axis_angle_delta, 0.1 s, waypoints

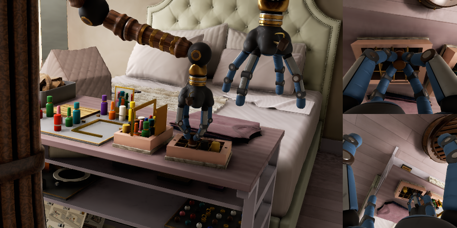R 414 -502 326, 0 0 -100, 0 100 0, 195, tips 0 -110 179, 109 0 179, 0 109 179, -109 0 179. L 563 -184 100, 0 0 -100, -93 36 0, 22, tips 0 20 178, 21 0 178, 0 -22 178, -21 0 179. Base. Camera -594 -1002 553, 76 60 -26, 63 -77 6

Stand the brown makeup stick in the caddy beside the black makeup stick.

right position: 0.0 0.1 0.0; rotation: -0.73 -0.69 0.01 0.1; thumb: 0.0 0.0 0.0; middle: 0.0 0.0 0.0
left position: 0.0 -0.1 -1.6; rotation: -0.68 -0.69 -0.23 0.2; gripper: 0.9; thumb: 0.0 -1.4 -0.8; index: -2.1 0.1 -1.3; middle: 0.0 2.2 -1.3; ring: 2.1 0.0 -1.2
base: 0.0 0.0 0.0
